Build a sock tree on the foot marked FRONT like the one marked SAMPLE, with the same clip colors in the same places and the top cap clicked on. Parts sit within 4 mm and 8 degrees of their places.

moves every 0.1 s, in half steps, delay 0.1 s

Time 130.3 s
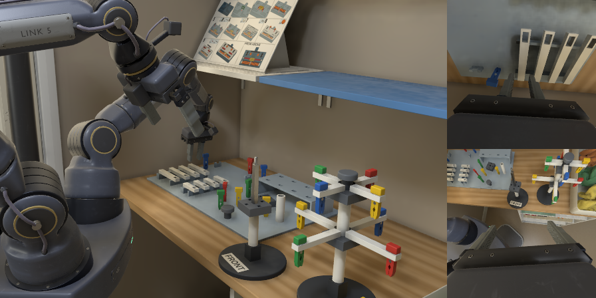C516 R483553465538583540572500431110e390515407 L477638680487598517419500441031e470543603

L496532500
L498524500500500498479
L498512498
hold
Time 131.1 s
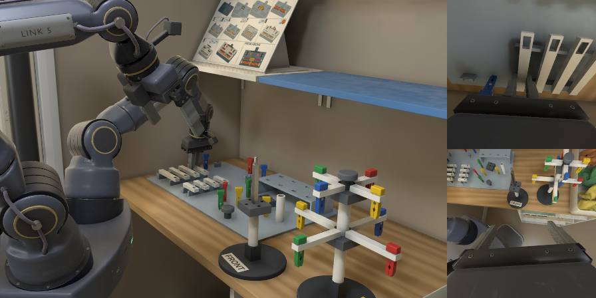C516 R483553465538583540572500431110e390515407 L477645680487598517419500441017e471547605

L498478500500500500492
L500460498
L503450490
L507450477
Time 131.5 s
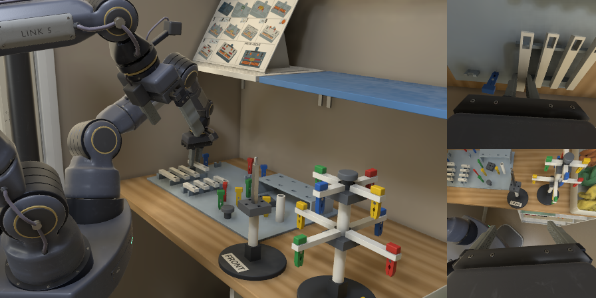C516 R483553465538583540572500431110e390515407 L478639680488598517419500441017e470543603

L505450444
L502446412e496422429
L497448387500502500500e490414414
L495452376
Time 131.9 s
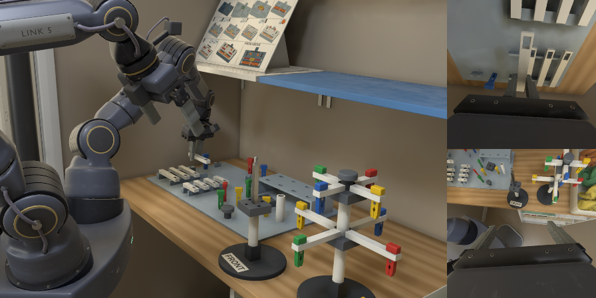C516 R483553465538583540572500431110e390515407 L479628664488598517419500441017e468528590

L495458373500502502500
L497462373500504502500
L499466373e451438418
L499466371498504500500e445444421
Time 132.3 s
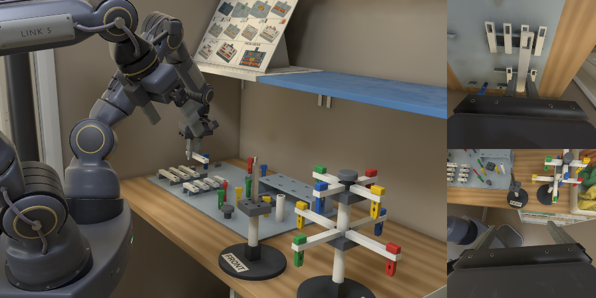C516 R483553464538583540572500431110e390515407 L478621640488598518418500443017e462516577

L501466369498504500500e441452424
L505466372500504502500e438458430
L509466372500504502500e439468434
L511466372500504500500e442474433
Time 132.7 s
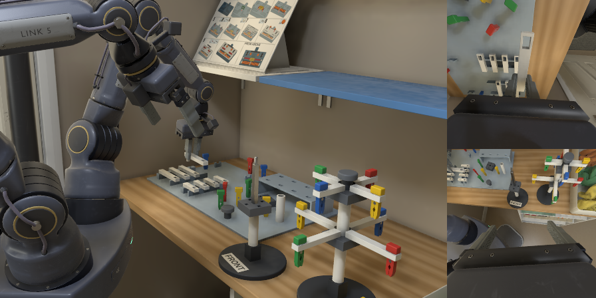C516 R483553464538583540572500431110e390515407 L479614614488598518416500446017e449505561

L513466373500504500500e448480431
L515466371500504500500e456488430
L519468373498504500500e462494431
L523468374498504500500
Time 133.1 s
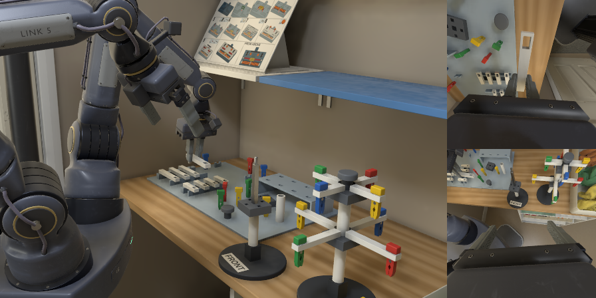C516 R483553464538583540572500431110e390515407 L483607587489598519414501448017e438501547

L527468376500504502500
L531470377500504500500
L535470373498504500500e487510438
L537470374498504500500e495514437
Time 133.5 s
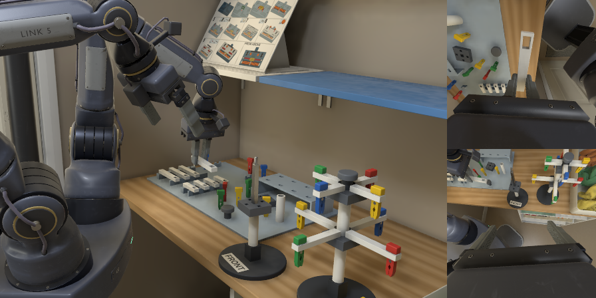C516 R483553464538583540572500431110e390515407 L489601561490598519413501451017e432501534

L543470376498504500500e507516438
L549472379498504500500e515520441
L554476382498504500500e525526441
L560478382e535532440
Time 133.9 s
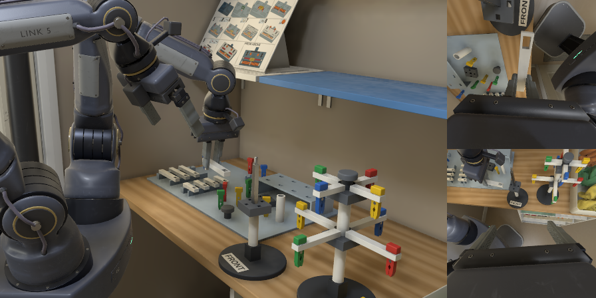C516 R483553464538583540572500431110e390515407 L498595535490598519411500453017e432504521

L566480387498502500500e547536441
L573486394498502500500e559542443
L582500407
L583512425
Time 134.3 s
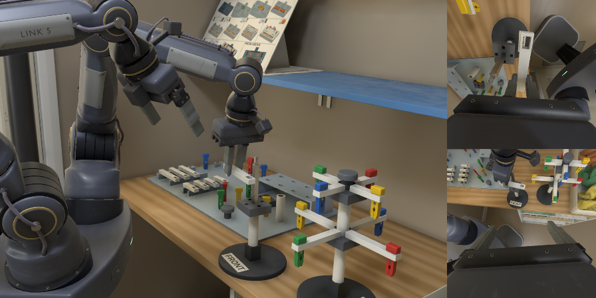C516 R483553464538583540572500431110e390515407 L512592512490598520411500455017e441511509

L575530459
L559542491
L541548513
L523542523
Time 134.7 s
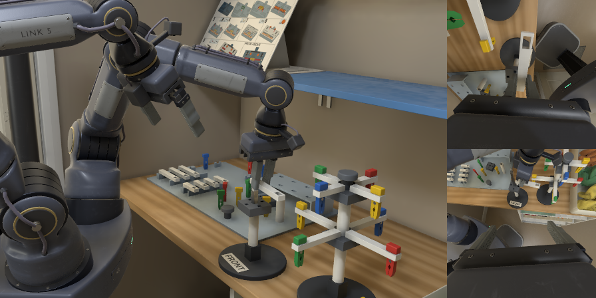C516 R483553464538583540572500431110e390515407 L526598505490598519411500455017e455521503

L510528519e515514494
L503516510
L500508504
hold
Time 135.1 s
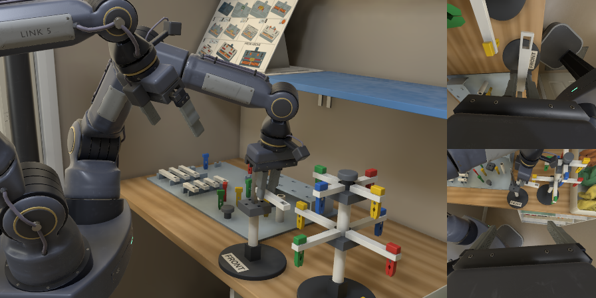C516 R483553464538583540572500431110e390515407 L529604508491598519411500455017e459524502

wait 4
L498498504
L497498506
hold
hold
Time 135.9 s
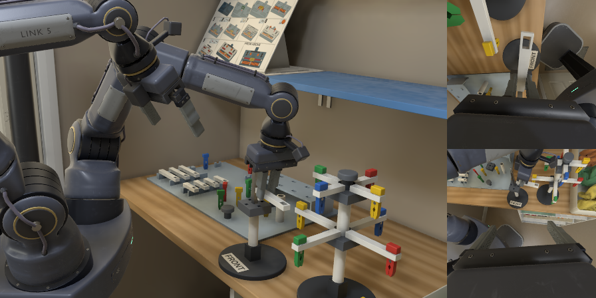C516 R483553464538583540572500431110e390515407 L529604508491598519411500455017e459524502

L498500502
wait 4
L498500502
L498506502
L498510502
L498512502
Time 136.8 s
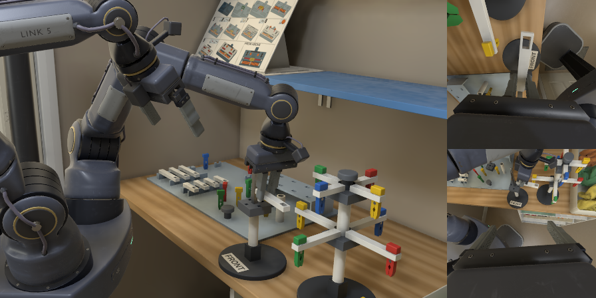C516 R483553464538583540572500431110e390515407 L529605508491598519411500455017e459524502

L498510502
L498510502
L498510502
L498512502
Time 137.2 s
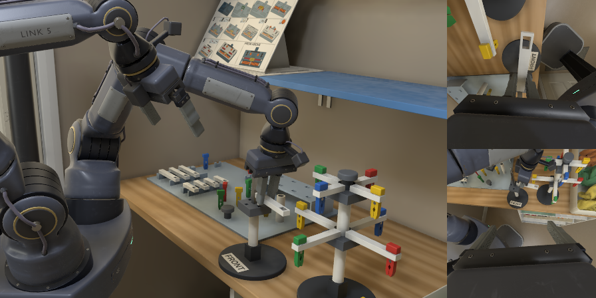C516 R483553464538583540572500431110e390515407 L529607508491598519411500455017e460524502

L498512502
L498512502
L498510502
L498510502
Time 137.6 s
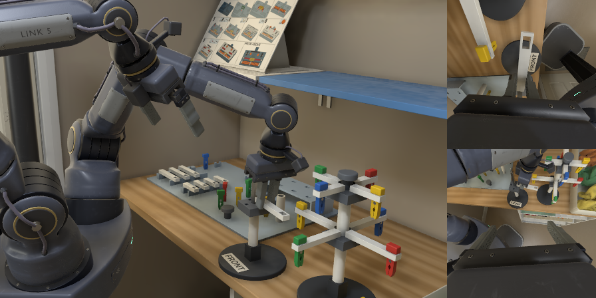C516 R483553464538583540572500431110e390515407 L529610508490598519411500455017e461525501

L498510502
L498510502
L498506502
hold
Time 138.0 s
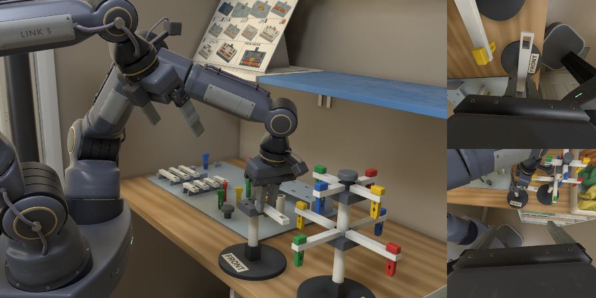C516 R483553464538583540572500431110e390515407 L529612508490598519411500455017e461526501

L498502502
hold
hold
L498498502
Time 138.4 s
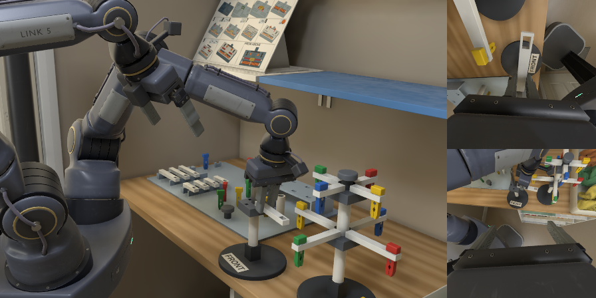C516 R483553464538583540572500431110e390515407 L529612508490598519411500455017e461526501

hold
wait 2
L498500502500500500510
hold
hold
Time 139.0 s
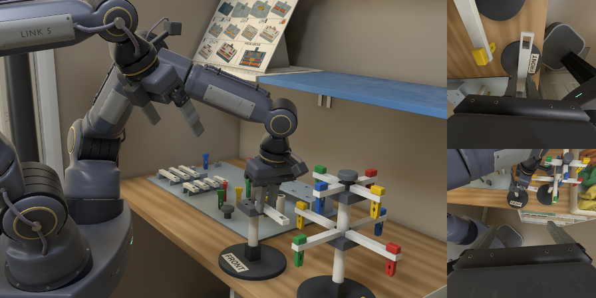C516 R483553464538583540572500431110e390515407 L529612508490598519411500455017e461526501

hold
hold
hold
L498492502
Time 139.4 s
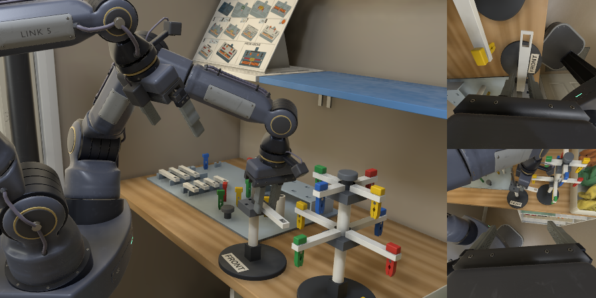C516 R483553464538583540572500431110e390515407 L529613508490598519411500455027e461526501

L500474498
L503454490
L509438479
L515428478500498500500
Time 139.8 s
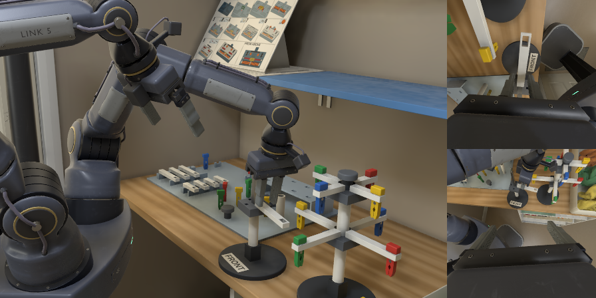C516 R483553464538583540572500431110e390515407 L530604505491598519411500455027e460524502

L521420490e511500511
L524418517e514496520
L520430553498498500500e515488530
L512452586
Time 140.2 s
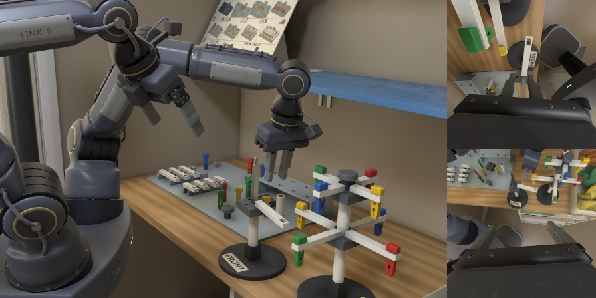C516 R483553464538583540572500431110e390515407 L534590506491598519411500454027e462524504

L498472615500496500500
L487488629
L476502632500496500500e488470547
L469512629500496500500e487474541
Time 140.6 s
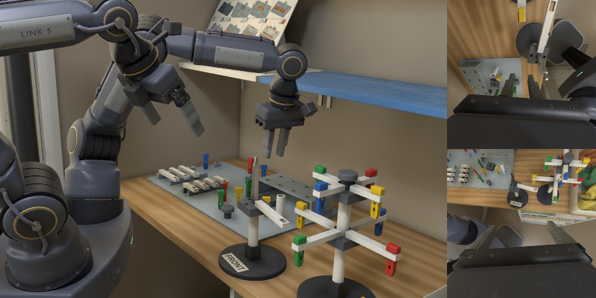C516 R483553464538583540572500431110e390515407 L533585533490598518413500452027e461516517

L463520626502496500500
L457524626502496500500
L453530625500496500500
L450530619500496498500e493484545
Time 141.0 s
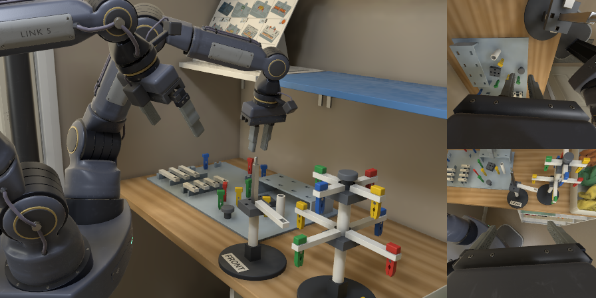C516 R483553464538583540572500431110e390515407 L525590559489598518414500449027e459511527

L448532619500496500500e495488542
L444534616502496500503
L442538618502496500500
L440538614500496500500
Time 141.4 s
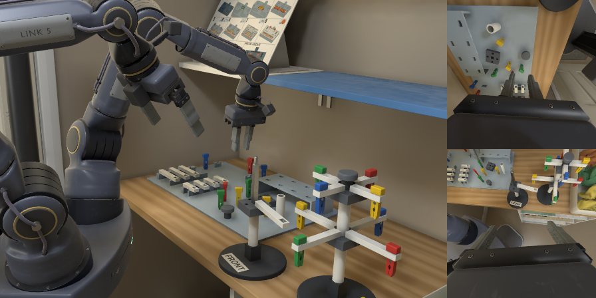C516 R483553464538583540572500431110e390515407 L515597580489598518415500447027e458509535

L438540615500496500500e508498553
L437540609500496500500e510502550
L437540607500494498500e512506554
L435540609
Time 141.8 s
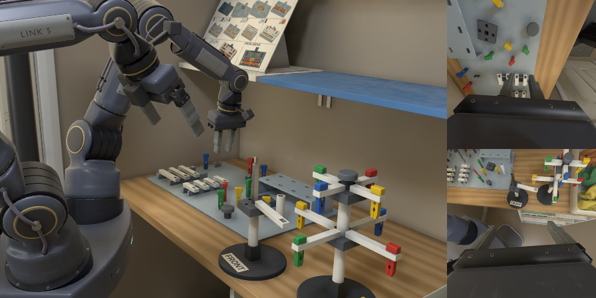C516 R483553464538583540572500431110e390515407 L500606606488598517417500444030e459508550

L433542609502496500500
L431542605
L429544604502496500500
L429544606e518526573
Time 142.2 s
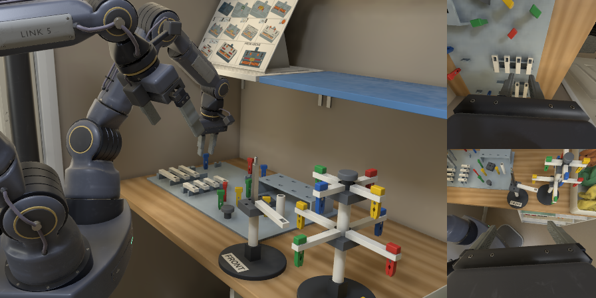C516 R483553464538583540572500431110e390515407 L488614625488598517418500442030e461510560

L429544604e517532575
L429546602e513536578
L428546600e506542581
L430544596e503544579
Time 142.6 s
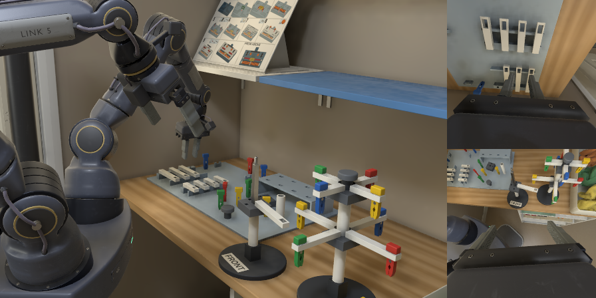C516 R483553464538583540572500431110e390515407 L474624647487598517419500441030e464517576

L437540589e499544574
L451532575e499540562
L465524558e499534546
L477516540
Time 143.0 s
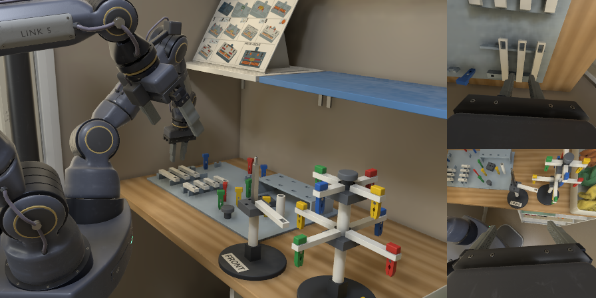C516 R483553465538583540572500431110e390515407 L461633665487598517419500441030e464527594

L489510521
L495504509
hold
hold
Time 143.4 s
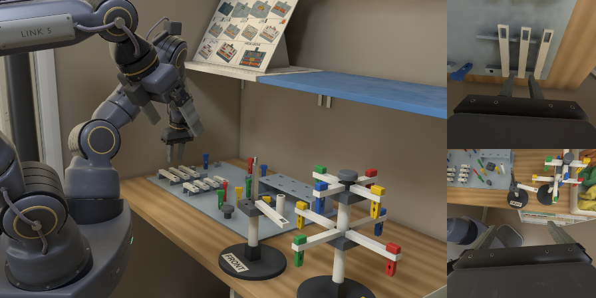C516 R483553465538583540572500431110e390515407 L460634668488598517419500441030e464529596

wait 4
L500500498
hold
hold
hold
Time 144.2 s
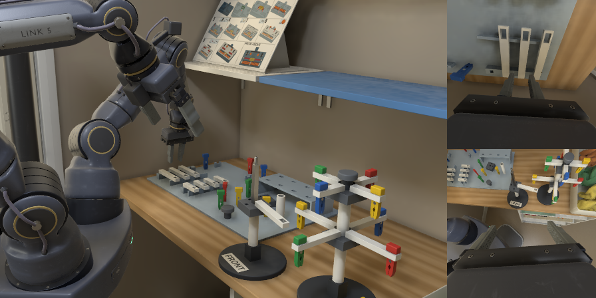C516 R483553465538583540572500431110e390515407 L460634668488598518419500441030e464529596

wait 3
L496516500498500500500
L496534500
L496544500
L498540502
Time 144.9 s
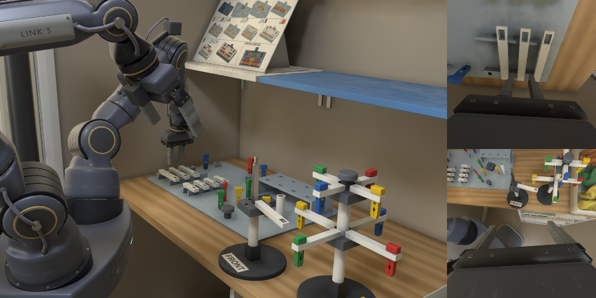C516 R483553464538583540572500431110e390515407 L460638668488598517419500441030e464531598

L498532500
L498522500500500498479
L498512500
L498504500
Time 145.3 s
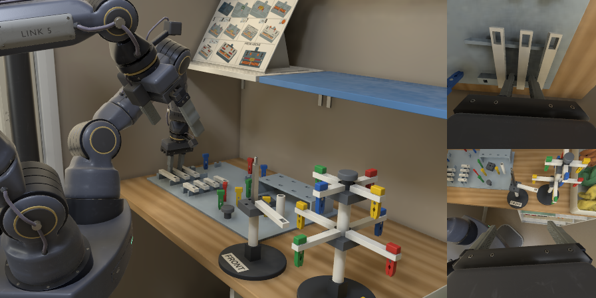C516 R483553465538583540572500431110e390515407 L460645668488598517419500441030e465535600

hold
hold
hold
L498494500
L498470500
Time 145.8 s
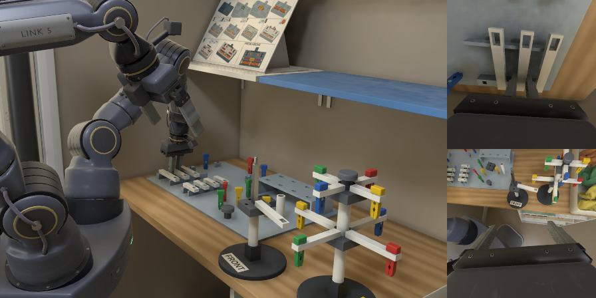C516 R483553465538583540572500431110e390515407 L460645668488598517419500441017e465535601

L498442498e495470475
L498408482500502500500
L499388462500506502500
L500384436500514502500
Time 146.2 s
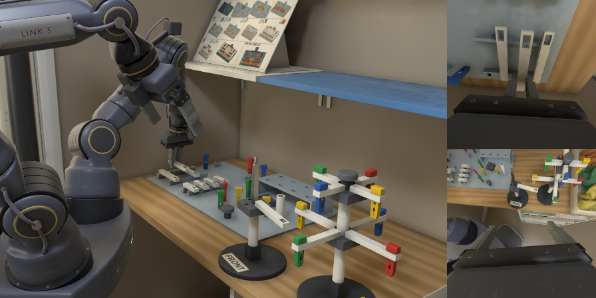C516 R483553465538583540572500431110e390515407 L460634667488598517419500442017e463528596

L502396416500522500500
L506410400498530500500
L509426394498536502500e355430447
L513436389498542502500e307454479
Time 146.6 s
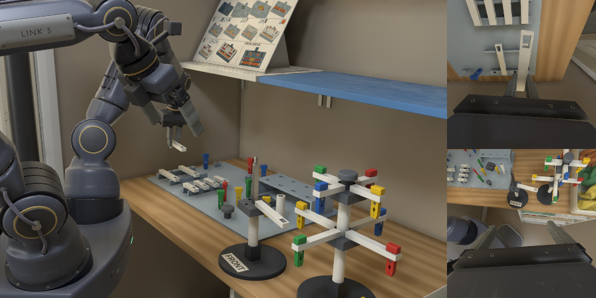C516 R483553464538583540572500431110e390515407 L461613651491598519411501454017e448510579

L513446389498544500500e297492512
L518452385500546500500
L525456378500548500500
L527458374500548500500
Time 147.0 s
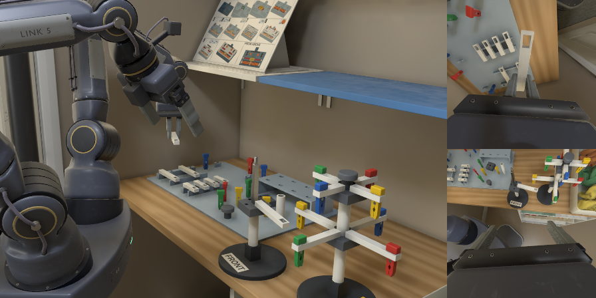C516 R483553464538583540572500431110e391515407 L464601627497598520401500484017e409506579

L529464373500548500500
L533472371500548500500
L536476369498550500500
L539482372498548500500
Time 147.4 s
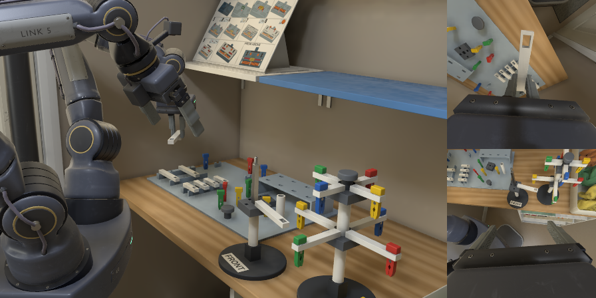C516 R483553464538583540572500431110e391515407 L471593601504598521402500518017e395511583

L542486370498548500500
L546492370498548502500
L550494369498550500500
L554500369498550500500
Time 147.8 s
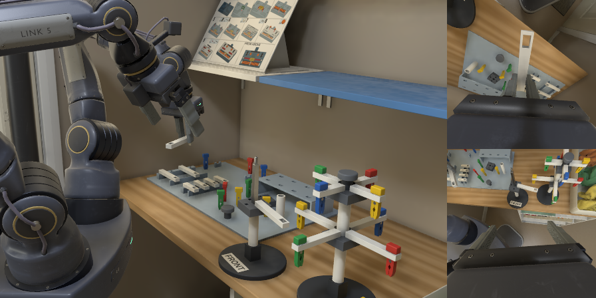C516 R483553464538583540572500431110e391515407 L479591575510598518413500550017e402510585

L553504373498548500500
L557510374498546500500
L561514376498544500500
L565520379498538500500
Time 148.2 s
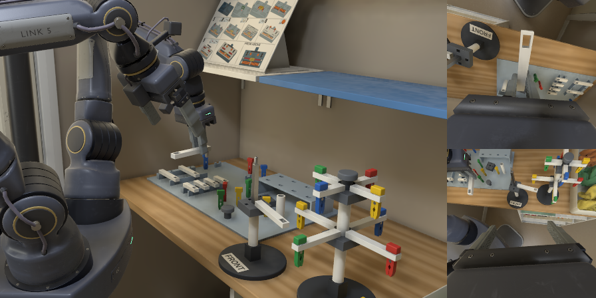C516 R483553464538583540572500431110e391515407 L491591549515598514435499576017e419504578

L567524381498530500500
L568530389498520498500e595498413
L562536405498512498500e585506415
L549536429
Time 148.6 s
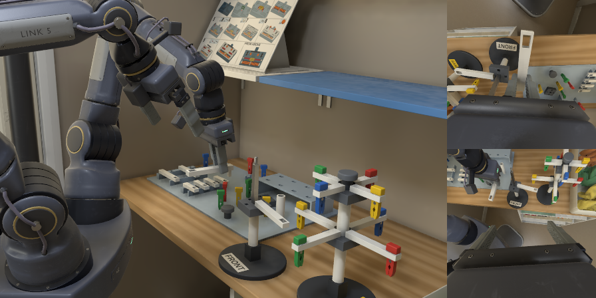C516 R483553464538583540572500431110e390515407 L507597522518598510454499589017e444503557

L536534452
L521528474498500500500
L507520491
L500510500
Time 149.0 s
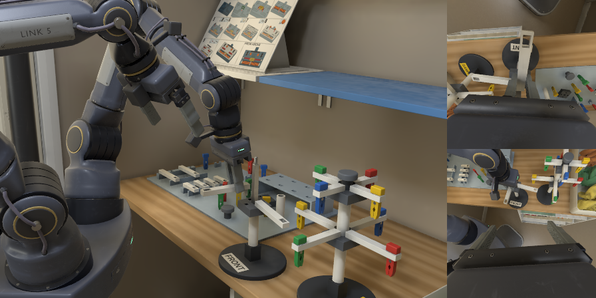C516 R483553464538583540572500431110e390515407 L513603513518598509455500589017e451504551

hold
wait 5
L498500504
hold
hold
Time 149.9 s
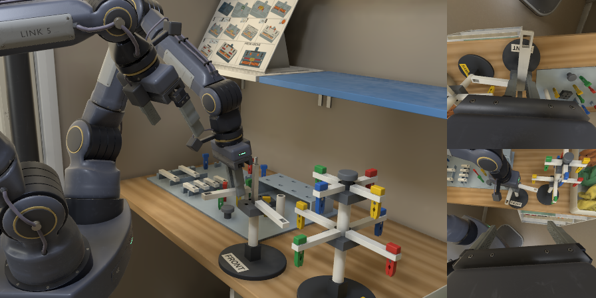C516 R483553464538583540572500431110e390515407 L513604513518598509455500589017e452505550

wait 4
L500500502
L500506502
L500510502
L498510502
L498510502
